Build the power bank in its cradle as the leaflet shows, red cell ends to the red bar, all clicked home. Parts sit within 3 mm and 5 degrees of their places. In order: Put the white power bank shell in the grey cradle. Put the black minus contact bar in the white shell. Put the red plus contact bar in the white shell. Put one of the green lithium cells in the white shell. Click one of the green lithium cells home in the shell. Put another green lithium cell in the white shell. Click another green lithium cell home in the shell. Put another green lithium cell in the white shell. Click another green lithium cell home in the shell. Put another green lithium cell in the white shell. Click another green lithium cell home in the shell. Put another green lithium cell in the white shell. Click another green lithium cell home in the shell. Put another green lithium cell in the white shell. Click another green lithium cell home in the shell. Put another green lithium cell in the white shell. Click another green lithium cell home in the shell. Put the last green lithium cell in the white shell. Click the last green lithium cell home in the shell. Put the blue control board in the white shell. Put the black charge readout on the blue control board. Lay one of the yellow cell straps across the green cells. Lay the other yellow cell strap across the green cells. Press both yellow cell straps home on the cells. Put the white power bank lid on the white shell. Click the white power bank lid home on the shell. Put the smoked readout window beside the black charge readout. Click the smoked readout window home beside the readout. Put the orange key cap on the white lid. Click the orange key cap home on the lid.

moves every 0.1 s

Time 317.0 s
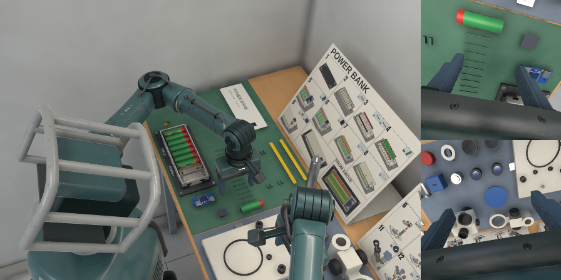C549 R538715355500600500464500593110e521674283 L518769439499600500407499463076e463723489

L528500479
L519500486
L509501493
hold
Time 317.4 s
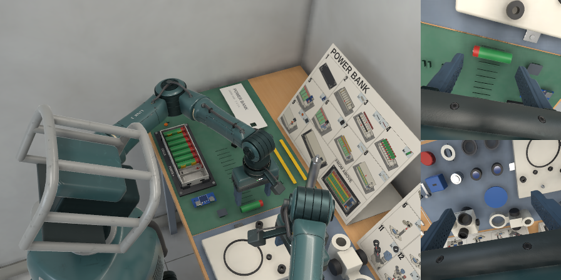C549 R538715355500600500464500593110e521674283 L526769432499600500407499463076e473724483

hold
L500500501
L500501500
L499508499e499499501
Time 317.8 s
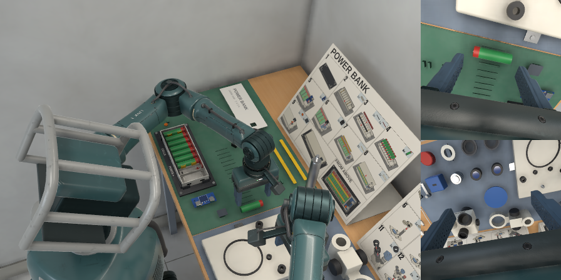C549 R538715355500600500464500593110e521674283 L526769432499600500407499463076e472724483

L498516499e498505501
L499517499e498507501
L499515499
L500510500
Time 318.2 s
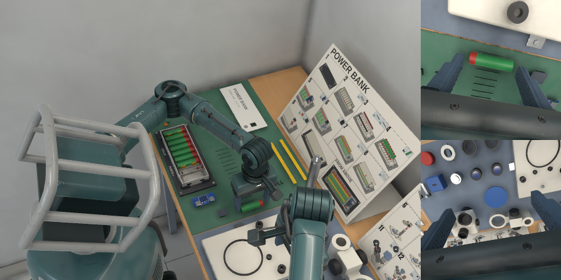C549 R538715355500600500464500593110e521673283 L526775432499600500407499463076e472726483

L500504500
L500501500500500499500
L500500500500500499479
hold
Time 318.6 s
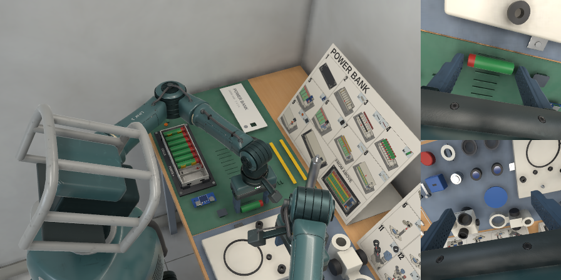C549 R538715355500600500464500593110e521674283 L526777432500600500407500463073e472726484

hold
hold
L500498500
L500490500
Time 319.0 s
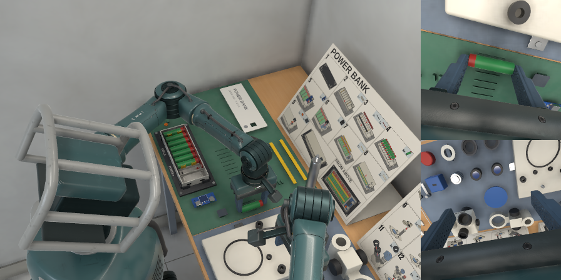C549 R538715355500600500464500593110e521674283 L526776432500600500407500463064e472726484

L498482501
L491480507
L481482514
L470487522
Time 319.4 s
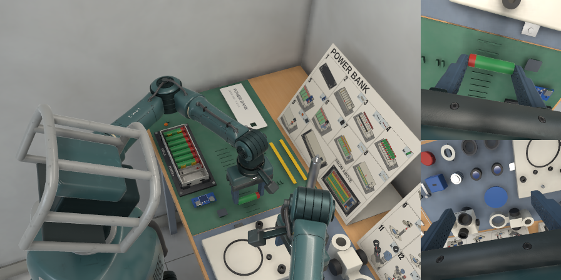C549 R538715355500600500464500593110e521674283 L522769435501600500407500463064e468723486

L461492528
L457497531
L456499531
L456501532
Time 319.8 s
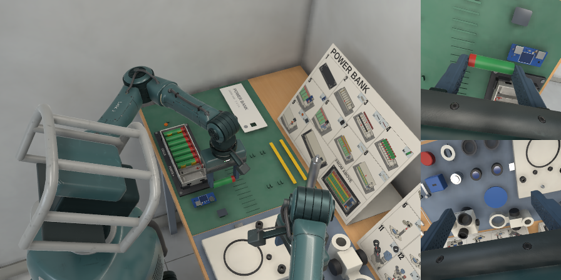C549 R538715355500600500464500593110e521674283 L505767447501600500407501463064e448723496

L456502531
L460502528
L465502525
L475502519
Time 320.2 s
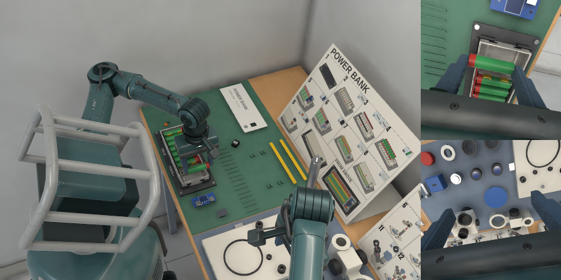C549 R538715355500600500464500593110e521674283 L487767459501600500407501463064e424722499

L483501512500500501500
L492500506
hold
hold
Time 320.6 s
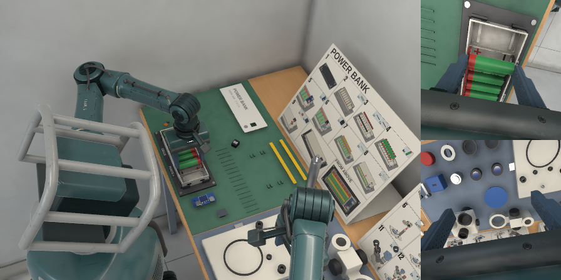C549 R538715355500600500464500593110e521674283 L483768463500600500407500463064e417721498

hold
hold
L500505500
L500509500
L500509500
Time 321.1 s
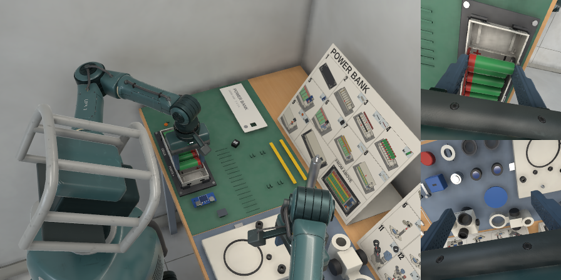C549 R538715355500600500464500593110e521674283 L483770462500600499407500463064e417722498

L500506500
L500504499
L500503500500500500510
L500502500500500500509
